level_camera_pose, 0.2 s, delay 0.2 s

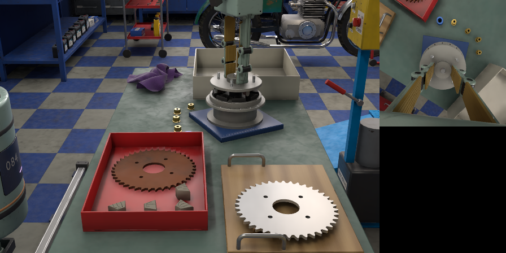R 123 407 1280, 0 100 0, -44 0 90, 51. Camera 561, 0 41 91, 100 1 0
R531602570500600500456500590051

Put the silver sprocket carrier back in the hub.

R531606570500600500456500590043
